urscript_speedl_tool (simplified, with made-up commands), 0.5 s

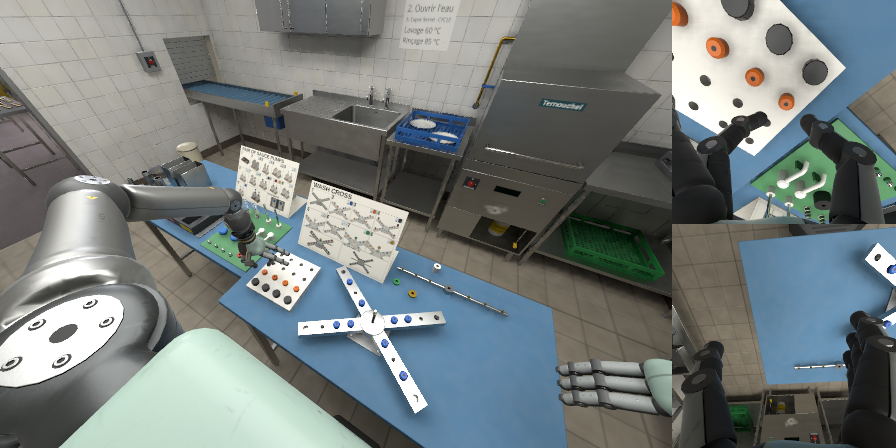R 451 451 50, 0 100 0, -86 0 50, 126, tips 0 -75 145, 23 74 147, 0 74 147, -23 74 147. L -288 708 522, 9 100 1, -99 9 -9, 34, tips 0 27 145, 23 -102 129, 0 -25 147, -23 -103 129. Base. Head 30 43. Camera 787, 0 69 73, 100 0 0

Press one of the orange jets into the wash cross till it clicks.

right: speedl(in_tool([0.000, 0.000, 0.000, 0.00, 0.00, 0.00]), a=5)
right: rq_move(0)
right: set_thumb([0.000, 0.000, 0.000])
right: set_index([0.000, 0.000, 0.000])
right: set_middle([0.000, 0.000, 0.000])
right: set_ring([0.000, 0.000, 0.000])
left: speedl(in_tool([0.001, 0.003, 0.058, -0.02, -0.01, 0.00]), a=5)
left: rq_move(196)
left: set_thumb([0.000, -0.004, 0.000])
left: set_index([0.000, -0.002, -0.001])
left: set_middle([0.000, 0.007, -0.001])
left: set_ring([0.000, 0.001, 0.003])
set_base([0.000, 0.000, 0.000])
set_head([0.00, 0.00])
